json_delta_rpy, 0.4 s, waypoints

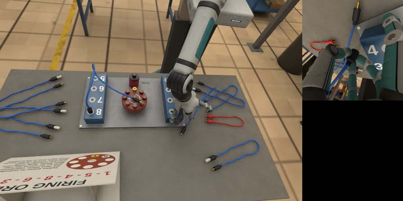R 641 -120 897, -10 41 -91, -97 -24 0, 16, tips 0 -16 146, 89 -28 145, 11 11 145, -10 13 146, -94 -30 144. Base. Camera 1016 -358 1537, -54 9 -84, -2 99 12

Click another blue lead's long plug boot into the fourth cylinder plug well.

{"arm": {"position": {"x": -1.5, "y": -3.6, "z": 32.5}, "rotation": {"roll": 5.3, "pitch": 3.3, "yaw": -13.6}, "grip": 0.01, "thumb": {"thumb_x": -1.0, "thumb_y": 11.2, "thumb_z": -6.5}, "index": {"index_x": 0.9, "index_y": -0.3, "index_z": -0.7}, "middle": {"middle_x": -4.0, "middle_y": -5.0, "middle_z": -3.0}, "ring": {"ring_x": 3.7, "ring_y": -8.8, "ring_z": -4.7}, "little": {"little_x": 0.1, "little_y": 0.1, "little_z": 0.1}}, "base": {"forward": -0.2, "left": -0.1, "turn_left": 0.0}}
